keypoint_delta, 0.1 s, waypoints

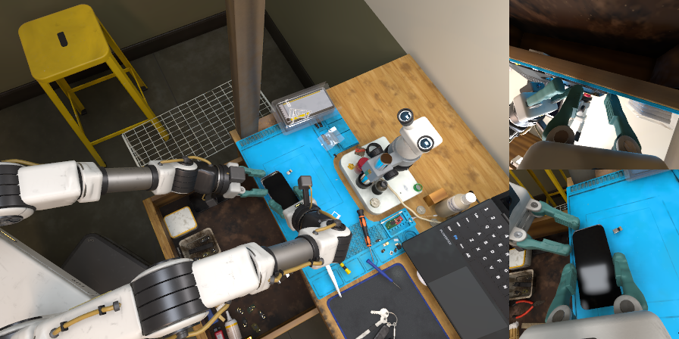R 86 777 219, -36 69 63, 87 0 49, 53. L 25 779 258, 89 44 7, -10 6 99, 32. Camera 799, 1 94 35, 100 -1 0

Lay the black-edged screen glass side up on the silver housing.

R496505506506497505493497498 L500500502501501492499500501
